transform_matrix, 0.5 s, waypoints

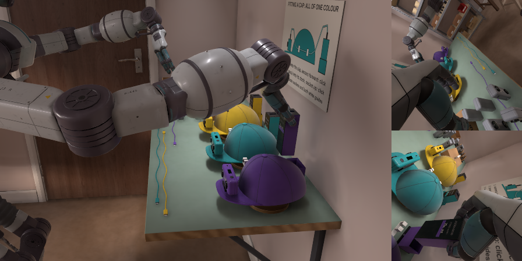R 1032 -153 224, 57 0 -82, 2 100 1, 52, tips 22 25 153, 30 97 155, 6 97 155. L 689 484 245, 43 0 -90, -1 100 0, 73, tips 21 -11 153, 30 -104 155, 6 -105 155. Base. Camera 669 -1065 573, 9 92 -39, 100 -9 0
right matrix: -0.819 0.016 0.573 1.032 0.020 1.000 0.000 -0.153 -0.573 0.011 -0.819 0.224; gripper: 0.052; thumb: 0.022 0.025 0.153; index: 0.030 0.097 0.155; middle: 0.006 0.097 0.155
left matrix: -0.903 -0.006 0.429 0.689 -0.007 1.000 0.000 0.484 -0.429 -0.003 -0.903 0.245; gripper: 0.073; thumb: 0.021 -0.011 0.153; index: 0.030 -0.104 0.155; middle: 0.006 -0.105 0.155
base: 0.000 0.000 0.000

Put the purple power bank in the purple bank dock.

right matrix: -0.814 -0.005 0.581 1.060 -0.003 1.000 0.005 -0.152 -0.581 0.002 -0.814 0.215; gripper: 0.037; thumb: 0.023 0.052 0.146; index: 0.029 0.079 0.152; middle: 0.006 0.088 0.152
left matrix: -0.901 -0.008 0.435 0.689 -0.008 1.000 0.002 0.484 -0.435 -0.002 -0.901 0.245; index: 0.029 -0.105 0.155; middle: 0.006 -0.106 0.155
